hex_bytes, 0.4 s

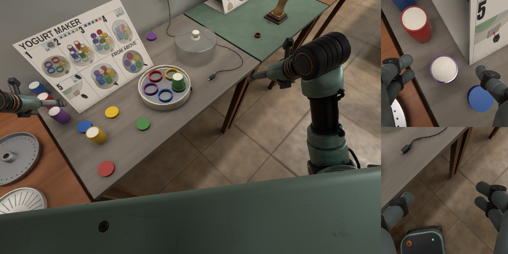R 255 431 408, -1 84 54, 100 0 1, 86, tips 0 -52 146, 12 51 147, -12 51 147. L -543 537 368, -12 86 49, 97 0 24, 86, tips 0 53 146, 12 -51 147, -12 -51 147. Base. Camera 638, 0 88 47, 100 0 0

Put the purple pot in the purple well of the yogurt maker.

7FD7FB7FC80080080050B8008008008008008008008008007A88048B6800800800820800744804800892802800892802800800800
